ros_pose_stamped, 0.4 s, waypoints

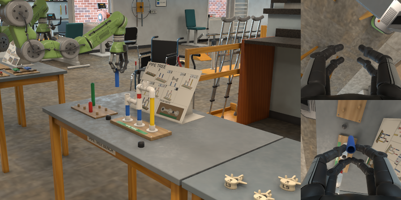R 586 -234 1122, 1 1 -100, 97 23 1, 15, tips 18 -15 146, 18 16 146, -18 6 146, -18 -4 146. L 507 460 1186, 0 0 -100, -88 -47 0, 33, tips 18 25 146, 18 -25 147, -18 -24 147, -18 24 147. Base. Camera -532 -1754 1467, 64 73 -26, 75 -66 0
right_pose: {position: {x: 0.5862, y: -0.2343, z: 1.1221}, orientation: {x: 0.619, y: 0.785, z: 0.005, w: 0.001}}
right_gripper: {position: 0.0152}
right_thumb: {thumb_x: 0.0184, thumb_y: -0.0150, thumb_z: 0.1457}
right_index: {index_x: 0.0184, index_y: 0.0161, index_z: 0.1459}
right_middle: {middle_x: -0.0184, middle_y: 0.0056, middle_z: 0.1460}
right_ring: {ring_x: -0.0184, ring_y: -0.0045, ring_z: 0.1463}
left_pose: {position: {x: 0.5071, y: 0.4605, z: 1.1862}, orientation: {x: 0.857, y: -0.516, z: 0.002, w: 0.001}}
left_gripper: {position: 0.0333}
left_thumb: {thumb_x: 0.0180, thumb_y: 0.0247, thumb_z: 0.1461}
left_index: {index_x: 0.0184, index_y: -0.0247, index_z: 0.1466}
left_middle: {middle_x: -0.0184, middle_y: -0.0244, middle_z: 0.1467}
left_ring: {ring_x: -0.0184, ring_y: 0.0242, ring_z: 0.1467}
base: {forward: 0.0000, left: 0.0000, turn_left: 0.000}

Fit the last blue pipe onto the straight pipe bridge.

right_pose: {position: {x: 0.5776, y: -0.3199, z: 1.1271}, orientation: {x: 0.624, y: 0.781, z: -0.001, w: 0.000}}
right_gripper: {position: 0.0011}
right_thumb: {thumb_x: 0.0184, thumb_y: 0.0006, thumb_z: 0.1390}
right_index: {index_x: 0.0184, index_y: -0.0070, index_z: 0.1355}
right_middle: {middle_x: -0.0184, middle_y: -0.0183, middle_z: 0.1326}
right_ring: {ring_x: -0.0184, ring_y: 0.0200, ring_z: 0.1318}
left_pose: {position: {x: 0.5072, y: 0.4612, z: 1.1859}, orientation: {x: 0.857, y: -0.516, z: 0.002, w: 0.000}}
left_gripper: {position: 0.0340}
left_thumb: {thumb_x: 0.0180, thumb_y: 0.0249, thumb_z: 0.1461}
left_index: {index_x: 0.0184, index_y: -0.0246, index_z: 0.1466}
left_middle: {middle_x: -0.0184, middle_y: -0.0245, middle_z: 0.1467}
left_ring: {ring_x: -0.0184, ring_y: 0.0243, ring_z: 0.1466}
base: {forward: 0.0000, left: 0.0007, turn_left: 0.000}
